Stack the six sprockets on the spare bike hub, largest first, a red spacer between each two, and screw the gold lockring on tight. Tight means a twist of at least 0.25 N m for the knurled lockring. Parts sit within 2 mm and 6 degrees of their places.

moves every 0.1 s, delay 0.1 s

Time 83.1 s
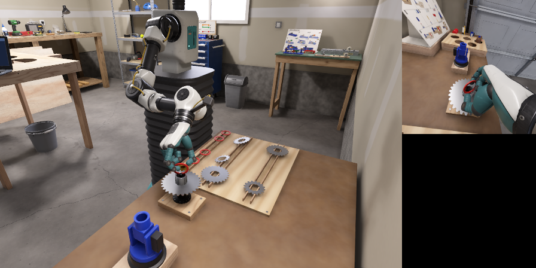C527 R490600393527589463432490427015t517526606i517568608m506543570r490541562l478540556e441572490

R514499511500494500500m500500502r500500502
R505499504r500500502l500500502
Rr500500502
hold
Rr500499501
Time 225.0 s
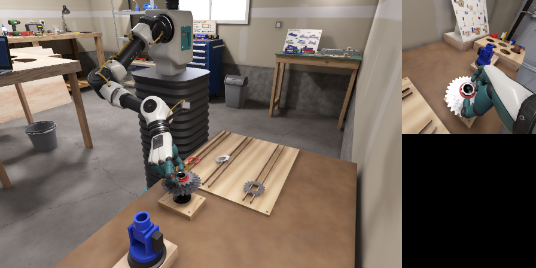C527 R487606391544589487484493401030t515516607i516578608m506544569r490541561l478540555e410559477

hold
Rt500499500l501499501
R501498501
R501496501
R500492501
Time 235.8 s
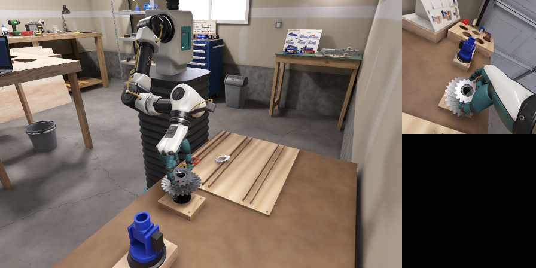C527 R487603391519597484444497417041t515508625i515585626m506545565r490542557l478541552e439574479

R499499502
R498498503
R498498503
R498499502498500497500
R498499502495500494500
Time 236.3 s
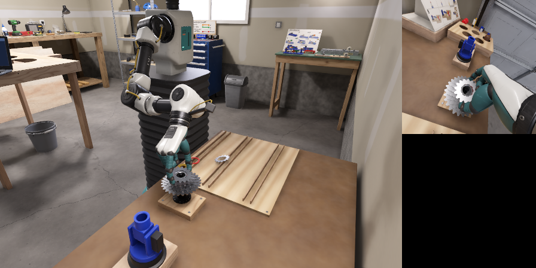C527 R487603391519597484444497417041t515509625i515585626m506545565r490542557l478541552e438574479

R498500502494500491500
R498500502494500491500
R499500502496500494500
R500500502498500497500
hold
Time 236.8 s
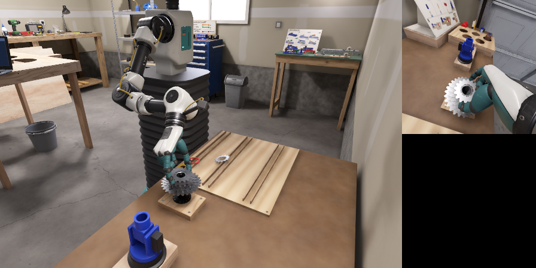C527 R486603391530592476443497418041t516508625i515585626m506545565r490542557l478541552e429573481

hold
Rt499505500i500495500r500501500
Rt500502500i500498500r500501500
Rt500499500i500501500r500499500
Rt500497500i500503500r500499500
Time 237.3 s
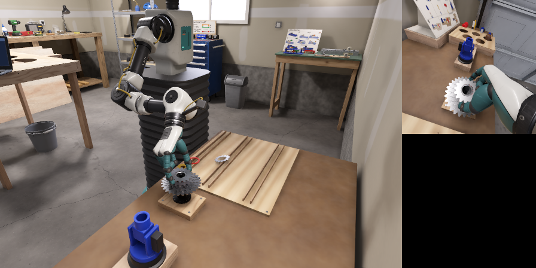C527 R486603391531592476443498418042t516508625i515586626m506545565r490542557l478541552e429573481

Rt500495500i500505500
Rt499492500i500508500m500499504r500500502l500500502
Rt499492500i500508500m500499507r500501504l500499503
Rt499496500i500504500m500499507r500499506
Ri500500499m500500505r500500504l501497504
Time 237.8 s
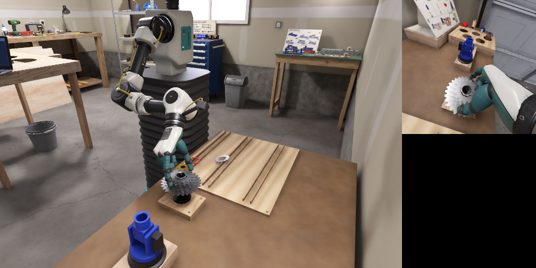C527 R486604391531592476443498418055t515499625i515595626m506544570r490541560l478541554e429573481

Rt500501500i500498500m500500503r500500503l501498503
Rr500500502l501499503
Rr500500502
Rl500500502
R500497501r500499501
R500496501
R500492501
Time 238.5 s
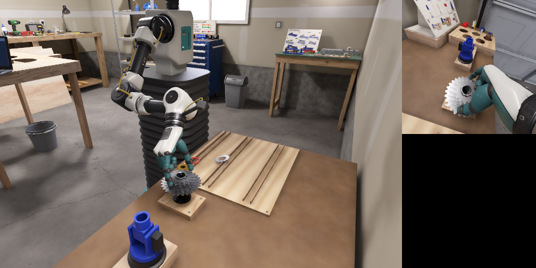C527 R486604391531592476443498418054t515500625i515594626m506543574r490541565l478539559e429573481

R500489501
R500485501
R500482501
R500483501
R500486501
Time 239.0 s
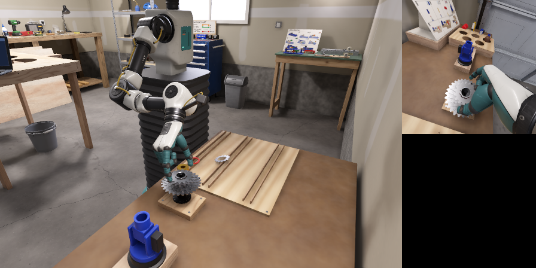C527 R486599391531592476443497418054t515500625i515594626m506543574r490540566l478539559e427570479

R501492501
hold
R500498501
hold
hold
Ri500501500
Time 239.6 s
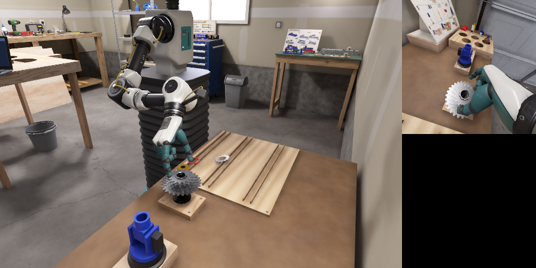C527 R486595391531592476443497418054t515500625i515594626m506543574r490540566l478539559e427569478

Rt500497500i500504500
Rt500493499i500508499
Rt500490499i500510499
Rt500491498i500508498
Ri500504499
hold
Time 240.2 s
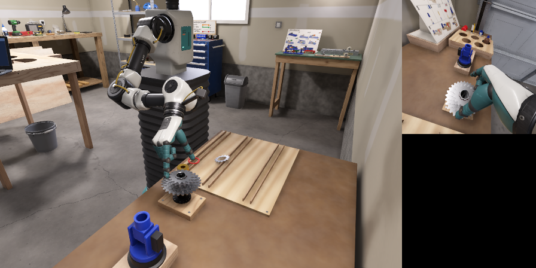C527 R486596391531592476443497418070t515488623i515604624m506543574r490540566l478539559e427569478

hold
hold
R502496513t500516502i500489502
R503494525
R505498539499500499500i500488501
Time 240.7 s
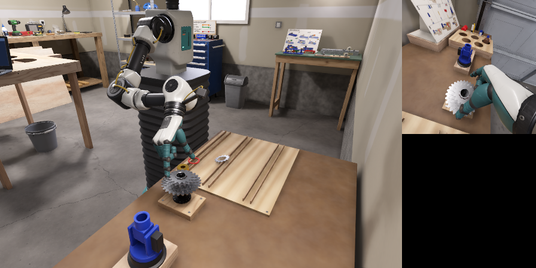C527 R487595394531592476443498418063t515494624i515599625m506543574r490540566l478539559e426569478

R506505547i500489493
R507515553500500498500i500490490
R507522553500500498500t500499497i500489483
R506529551500501498500t501504494i500497492
R507532550500501498500t501509487i501496493
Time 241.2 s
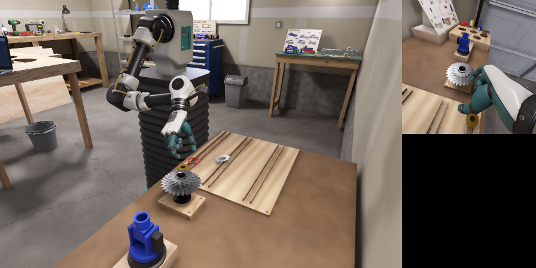C527 R490601416533591475443498418043t515504624i515580612m506543574r490540566l478539559e421576488

R506533548t501511488i500499500
R506533546500500498500t500506499i501494497m500500499r500500499l501501499
R505529541t499499500i500499498m500500501r500500501l501501500
R505525536t500500496i500501500
R504519529t499503494i500499498m500500499r500501500
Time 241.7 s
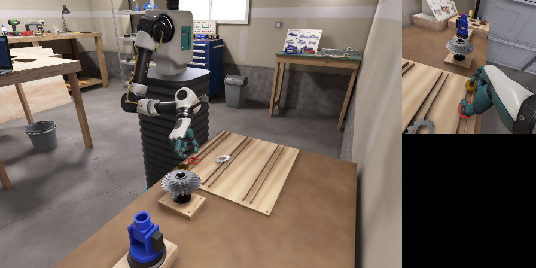C527 R492616438535590474442499418031t516514616i516577608m506543574r490540566l479539559e425591514

R504514523t500500495i500501500m500501500
R502508513t499499501i500498499m500500499
R502503506500500499500t501500497i500502500m500500501
Rt500501497r500500501
hold
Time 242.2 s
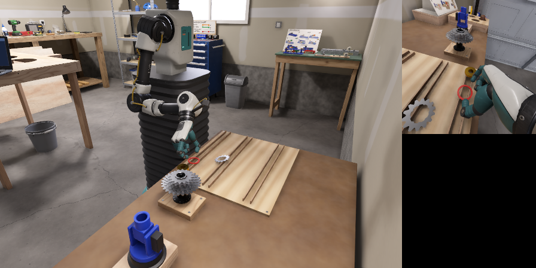C527 R493622445536590474442500418030t516515609i516577608m506544574r490541566l479539559e428594526

hold
hold
R502506499
R504513498
R505516497
R504512498
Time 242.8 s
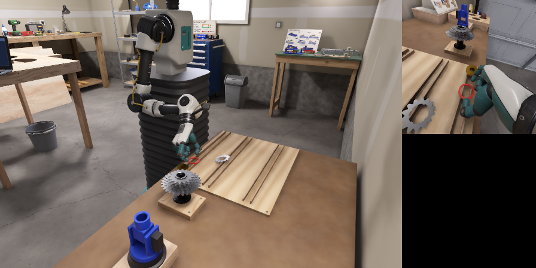C527 R494625444536590474442500418030t516516607i516578608m506544574r490541566l479540559e428594527

R503507500
hold
hold
hold
Rt501503499i501495500
Rt501504499
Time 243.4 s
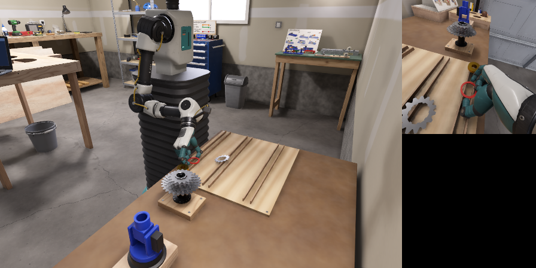C527 R495628444536590474442500418030t516516607i516578607m506544574r490541566l479540559e430595527

R501499500t501505499i500495500
Rt501505500
Rt500501500r500500499
Rt500503499i501496498m500500497r500500497l500500498
Ri501495498
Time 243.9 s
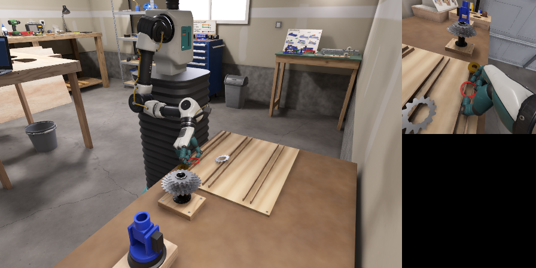C527 R495628444536590474442500418025t517519607i516574608m506544574r490541565l479540559e430595527

Rm500500497r500500497l500500497
Ri500496500m500500497r500500497
R500497500m500500497r500500497l500500498
R500496500m500500497r500500497l500501498
R501493501
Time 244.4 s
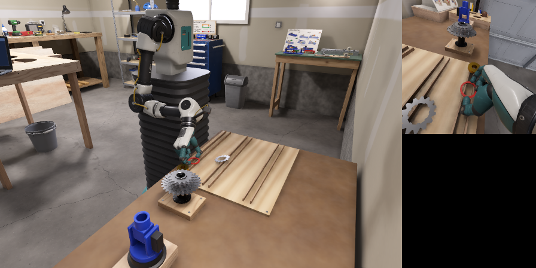C527 R495628444536590474442500418024t517520606i516574608m506544569r490540561l479540555e430595527

R501491501t500505499i501495498m500500497r500501498l500501498
R501488501
R501487501i501494498m500500497r500501498l500501498
R501486501
R501486501m500501498r500501498l500501498
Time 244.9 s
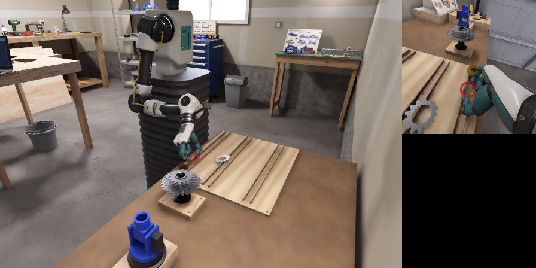C527 R495623444536590474442500418024t516520606i517573608m506544565r490541558l478541553e430595526

R500490500
hold
Rt500505499m500500499r499501499
R501499501
hold
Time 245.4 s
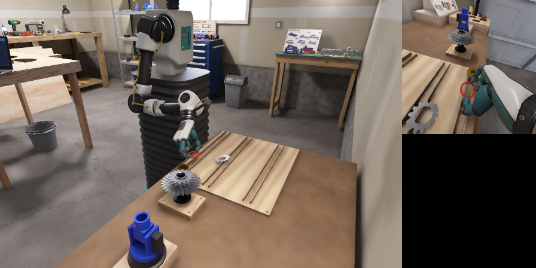C527 R495620444536590474442500418024t516520607i516573608m506545563r490543557l478542551e430594525

R500496495500500501500
R499490486
R497483474501499502500
R496477465501498503500
R495471458502498504500
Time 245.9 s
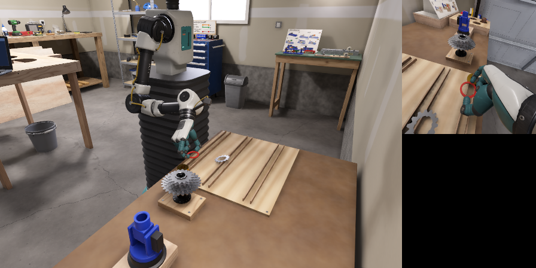C527 R494617437535590475443499418024t516520607i516573608m506545563r489543556l478542551e429593519

R495468454502497504500
R494467453502497505500
R494468452502496505500
R494471451502497505500
R494477449502496505500
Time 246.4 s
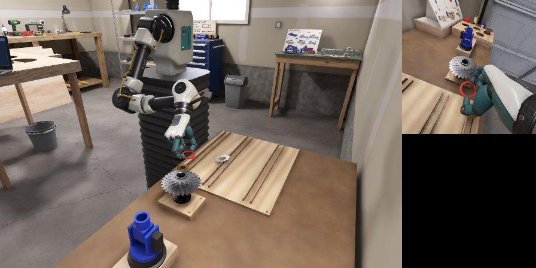C527 R491603415529594480447498415024t516520607i517573608m506545563r489543556l478542551e425580492

R494486452502497505500
R494495457502497505500
R496503466
R497509475500499502500
R498510485500499501500
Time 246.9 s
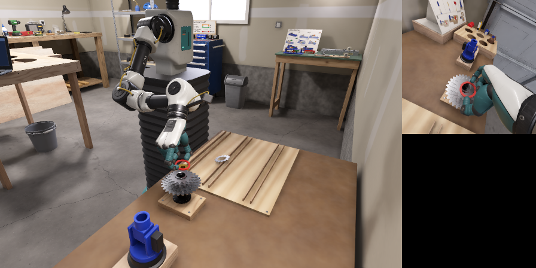C527 R488600394523596485451498413024t516520607i517573608m506545563r489543556l478542551e430571479

hold
R500500499
hold
hold
R500501502497500502500
R500503502496500504500
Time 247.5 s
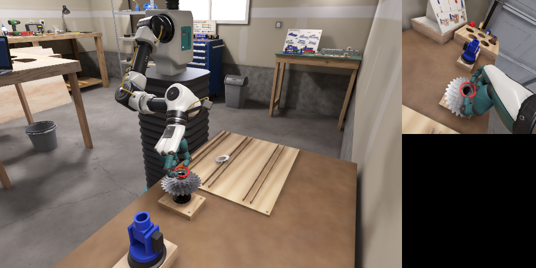C527 R487602391523596485452498412024t516520607i517573608m506545563r489543556l478542551e433572478

R500505502
R500503501
R500503501
hold
R499500502
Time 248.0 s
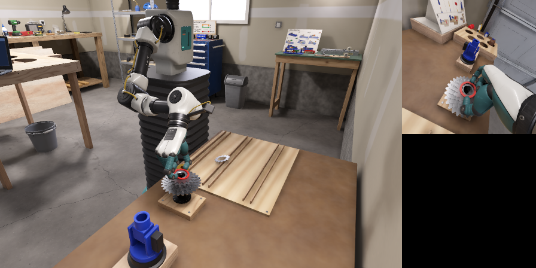C527 R487605391519596482452493412024t516520607i517573608m506545563r489543556l478542551e435574480

R498498503
R498498503
R498498502499500500500
R498499502498500497500
R498499502496500494500
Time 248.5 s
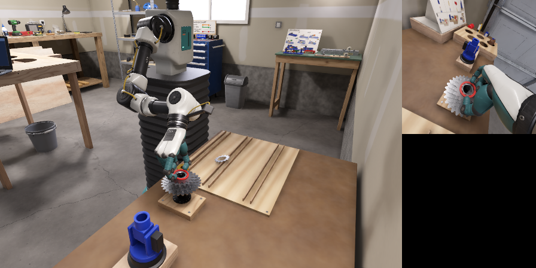C527 R487605391520596482452493412024t516520607i517573608m506545563r489543556l478542551e434574481

R498499502495500491500
R499499502495500491500
R499499502497500494500
Rt499506499i501493498
hold
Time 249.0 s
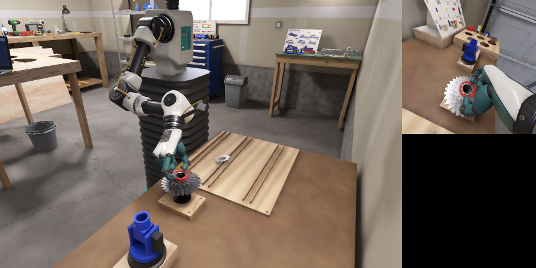C527 R486605391530592476451493413024t517520607i517573608m506545563r489543556l478542551e426573481

hold
Rt500505499i501495499
Rt500502499i500498499
Rt500499500i500501500
Rt499497500i499503500
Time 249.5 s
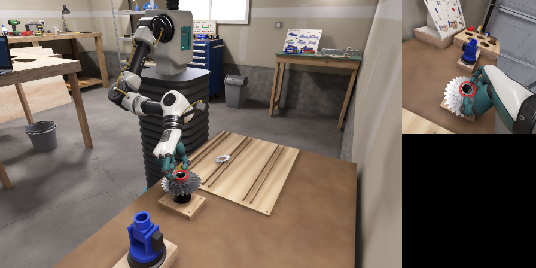C527 R486605391530592476451493413024t516520607i517573608m506545563r489543556l478542551e426572481

Rt499495501i500505500
Rt499495501
R501499501i500503500
Rt499498501
Rt499498500
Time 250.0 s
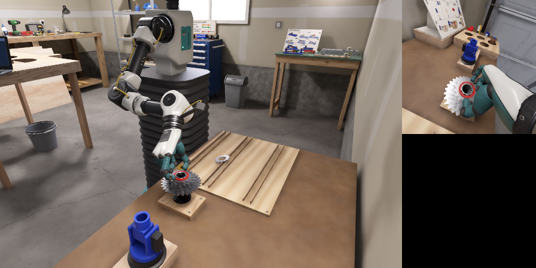C527 R486605391530592476451493413031t516515608i516578608m506545563r489543556l478542551e426572481

hold
R500499501
R500498501
R500496501
R500492501
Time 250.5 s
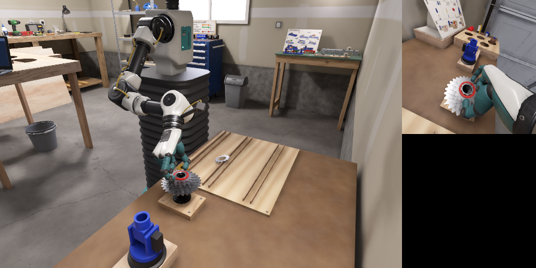C527 R486605391531592476451493413032t515514608i516578608m506545563r489543556l478542551e426572481

R501488501t501499501
R501484501t501501500m500499505r500499502l501498503
R501482501m500498507r500498506l500499503
R500486501t500502499m500498508r500499505l500499504
Rm500500506l500499502
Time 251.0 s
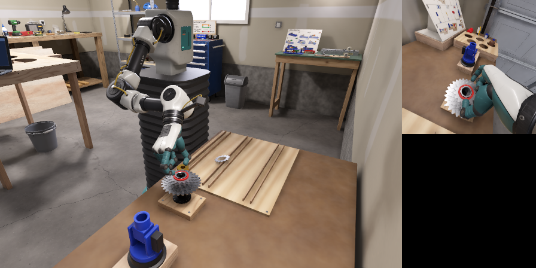C527 R486600391530592476451493413031t516514608i516578608m506543567r490542559l478541553e424570480

Rm500501504r500500502l501498504
Rr500500502
Rl501499503
Rt500499501i499501502m500500501
Rt501496508i498506510
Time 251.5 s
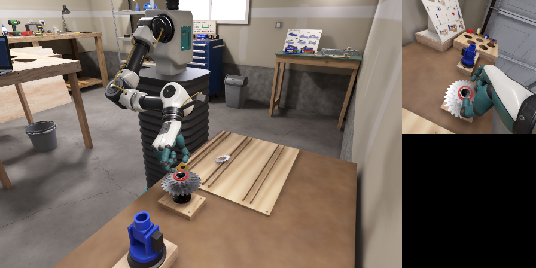C527 R486599391530592476451493413030t516516607i516579608m506544573r490541564l479539558e424569479

Rt501487515i498516516r500500501
Rt500478515i500521513
Rt497477508i501516506r500500501l500500501
Rt501485501r500499501
Rt499493499i500505499
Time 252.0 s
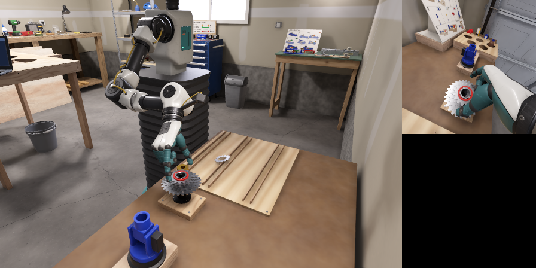C527 R486599391530592476451493413066t515492624i515602624m506543574r490541565l479539559e424569479

Ri500503499r500499501
Rt499499500
Rt500506501i500495501
R505494509499498500500t500517502i500482502
R510490518499496501500t500514501
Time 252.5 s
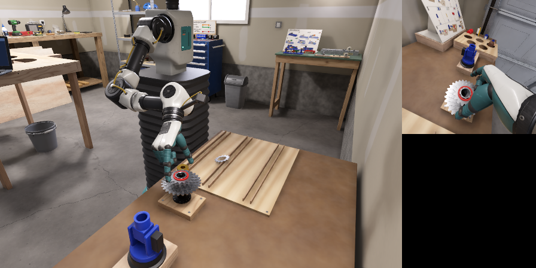C527 R486599391530592476451493413067t515491624i515602624m506543574r490540566l478539559e424569479

R516488528498491503500t500512500i500486500
R520490534497486505500t500508500i500496500
R522494536496483506500t500506500i500497500
R522499536496482507500t500506500i500495500
R521502533496481506500t500501500i500498500
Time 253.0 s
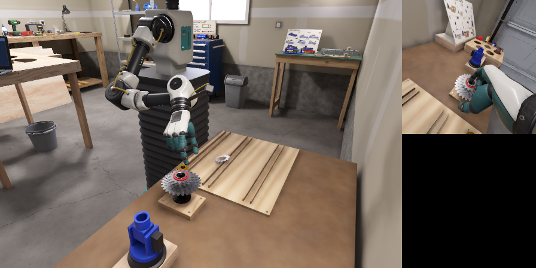C527 R495595405529593477470486406041t515508625i515585625m506543574r490540566l478539559e422572483

R519505532496480506500t500503500i500496500
R518507530496480506500t500499500i500502500
R518508529496480506500
R517509527496481506500
R517510527496481506500
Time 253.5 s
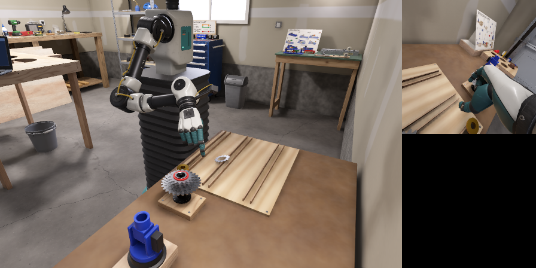C527 R504599420526594480504478403039t515510625i515584625m506543574r490540566l478539559e422580492

R516511527497481506500
R516512526497480505500
R515513525497480505500
R515514525497480505500
R515513524497480505500
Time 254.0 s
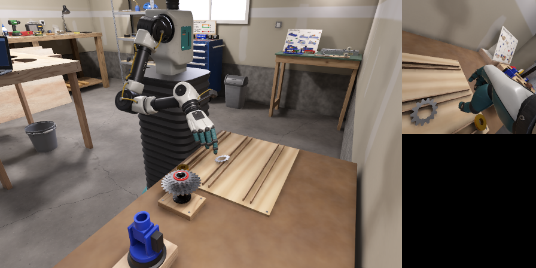C527 R512606433522596482540474412040t515509625i515584625m506543574r490540566l478539559e424587503

R515513524497480505500
R514513523497480505500
R514513523498481505500
R512512520498482505500
R511510518499484504500
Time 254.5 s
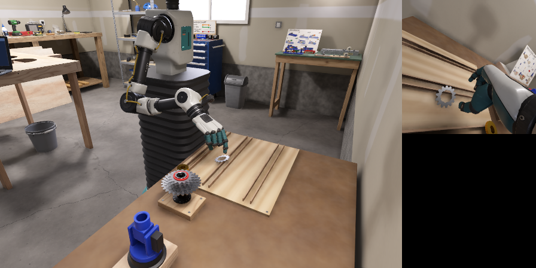C527 R517612443520597484565475428040t515509625i515584625m506543574r490540566l478539559e426590509

R509507514499487503500
R508505512499491502500
R505502508499495501500
R503501505
R501499502
